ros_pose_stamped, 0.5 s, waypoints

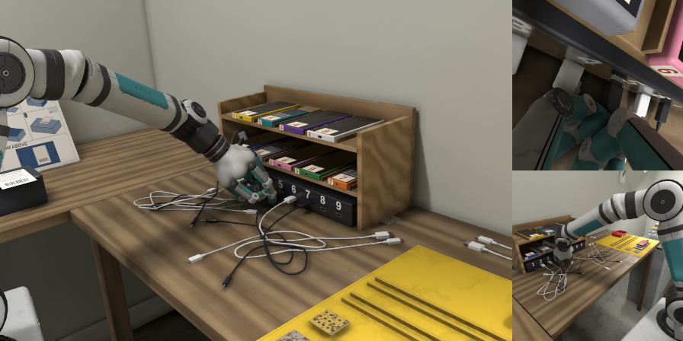R 679 122 14, 58 -26 -77, -31 -95 8, 3, tips 0 0 136, -21 7 90, 3 14 147, 12 8 115, 8 -4 116. Base. Camera 159 -779 459, 45 82 -34, 86 -50 -7
pose: {position: {x: 0.6785, y: 0.1217, z: 0.0143}, orientation: {x: 0.931, y: -0.137, z: 0.327, w: 0.090}}
gripper: {position: 0.0032}
thumb: {thumb_x: 0.0000, thumb_y: 0.0001, thumb_z: 0.1361}
index: {index_x: -0.0209, index_y: 0.0073, index_z: 0.0902}
middle: {middle_x: 0.0027, middle_y: 0.0138, middle_z: 0.1469}
ring: {ring_x: 0.0123, ring_y: 0.0077, ring_z: 0.1148}
little: {little_x: 0.0080, little_y: -0.0040, little_z: 0.1163}
base: {forward: 0.0000, left: 0.0000, turn_left: 0.000}

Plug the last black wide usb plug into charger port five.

pose: {position: {x: 0.6665, y: 0.1172, z: 0.0350}, orientation: {x: 0.943, y: -0.126, z: 0.306, w: 0.034}}
gripper: {position: 0.0304}
thumb: {thumb_x: 0.0000, thumb_y: -0.0226, thumb_z: 0.1435}
index: {index_x: -0.0200, index_y: 0.0067, index_z: 0.0930}
middle: {middle_x: 0.0262, middle_y: 0.0198, middle_z: 0.1465}
ring: {ring_x: 0.0097, ring_y: -0.0093, ring_z: 0.1035}
little: {little_x: 0.0160, little_y: 0.0050, little_z: 0.0993}
